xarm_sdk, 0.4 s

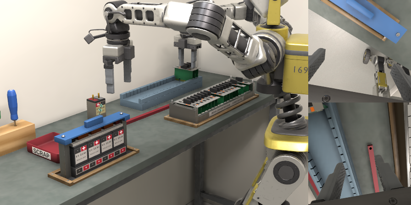R 429 -341 149, 0 -1 -100, -95 32 0, 50. L 419 381 265, 0 0 -100, 0 -100 0, 110. Base. Camera -183 1695 687, 33 -89 -32, -94 -35 -1
right.set_servo_cartesian([429.2, -340.7, 149.3, -179.7, -0.8, -108.9])
right.set_gripper_position(385)
left.set_servo_cartesian([418.7, 381.3, 265.2, 180.0, 0.0, 0.0])
left.set_gripper_position(850)
base.move(0.0, 0.0, 0.0)

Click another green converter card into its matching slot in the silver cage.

right.set_servo_cartesian([467.8, -432.5, 150.3, -179.8, -0.3, -108.5])
left.set_servo_cartesian([418.7, 381.3, 264.9, 180.0, 0.0, 0.0])
